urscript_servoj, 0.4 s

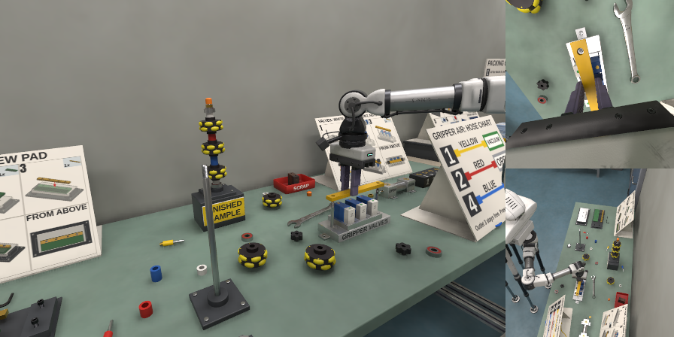R joints 64 98 -90 114 -83 87 -54, 689 -54 969, 1 0 -100, 97 23 1, 21. Torso joints 678. Base. Camera 82 354 1238, 93 -22 -28, -25 -97 -5
servoj([1.1196, 1.7035, -1.5670, 1.9877, -1.4531, 1.5154, -0.9397])
rq_move(206)
set_torso([0.678])
set_base([0.000, 0.000, 0.0000])

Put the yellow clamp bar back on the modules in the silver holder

servoj([1.1170, 1.6843, -1.5926, 1.9839, -1.4716, 1.5000, -0.9429])
rq_move(255)
